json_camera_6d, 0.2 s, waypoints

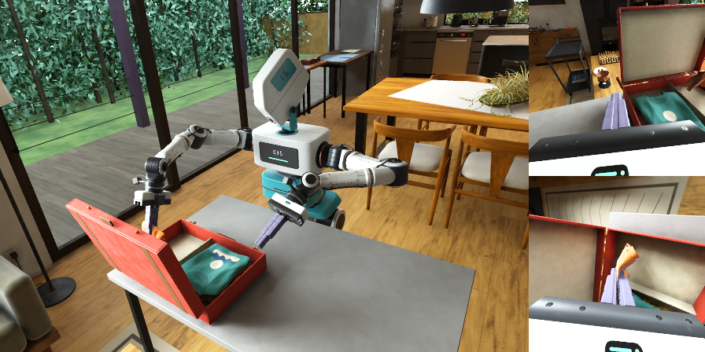R -415 220 1292, -10 99 4, 56 2 83, 4. L -12 208 1099, -62 72 -31, -71 -36 61, 0. Base. Camera 1672, -7 -89 -45
{"right": {"position": [-0.415, 0.220, 1.292], "rotation": [-0.824, -0.106, 0.556, 0.557, 0.022, 0.830], "gripper": 0.004}, "left": {"position": [-0.012, 0.208, 1.099], "rotation": [-0.325, -0.599, -0.731, -0.710, -0.356, 0.607], "gripper": 0.000}, "base": [0.000, 0.000, 0.000]}

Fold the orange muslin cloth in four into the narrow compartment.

{"right": {"position": [-0.416, 0.234, 1.294], "rotation": [-0.820, -0.110, 0.562, 0.562, 0.029, 0.826], "gripper": 0.004}, "left": {"position": [-0.013, 0.208, 1.099], "rotation": [-0.325, -0.599, -0.732, -0.710, -0.357, 0.607], "gripper": 0.002}, "base": [0.000, 0.000, 0.000]}
